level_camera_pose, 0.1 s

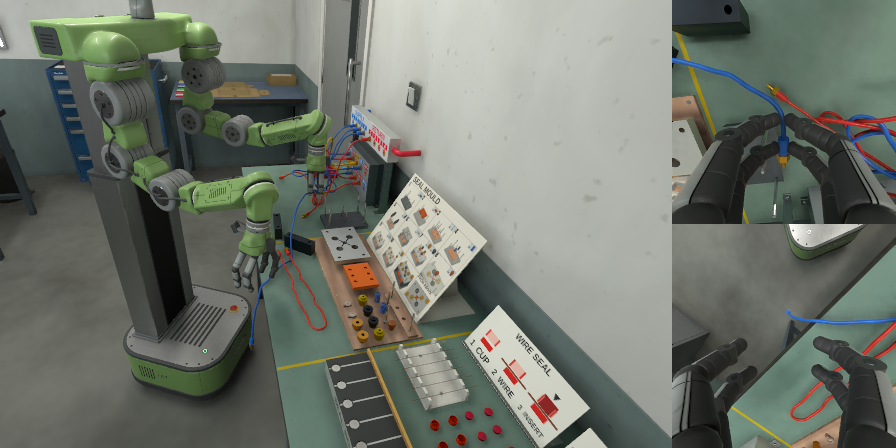R -171 673 799, -6 99 -9, 53 10 84, 73, tips 18 -48 147, 18 41 147, -18 41 147, -18 -41 147. L -39 647 1283, -1 100 0, -12 0 99, 2, tips 19 7 147, 18 -11 148, -18 -11 146, -18 11 146. Base. Camera 756, 3 52 85, 100 -6 0
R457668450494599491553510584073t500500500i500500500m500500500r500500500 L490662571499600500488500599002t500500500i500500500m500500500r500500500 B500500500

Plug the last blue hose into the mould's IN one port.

R465671456496600491541510591064t500509500i500497500m500497500r500503500 L490662571499600500488500599000t500471481i500542471m500538475r500462474
